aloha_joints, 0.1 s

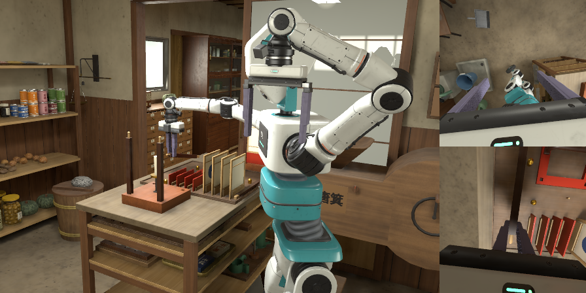R joints 106 55 -114 41 102 -91 107, 515 -592 131, -2 -2 -100, -84 54 0, 19. L joints 37 142 -1 104 -33 115 -111, 179 400 431, 0 0 -100, 87 -50 0, 128. Torso joints 394. Base. Camera 345 1310 604, -4 -97 -22, -100 3 3
[0.651, 2.487, -0.014, 1.815, -0.572, 2.014, -1.942, 1.00, 1.850, 0.960, -1.981, 0.713, 1.781, -1.589, 1.866, 0.15, 0.394, 0.000, 0.000, 0.000]

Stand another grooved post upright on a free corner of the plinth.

[0.650, 2.488, -0.012, 1.812, -0.571, 2.015, -1.943, 1.00, 1.942, 0.995, -1.961, 0.716, 1.946, -1.638, 1.843, 0.00, 0.393, 0.000, 0.000, 0.000]
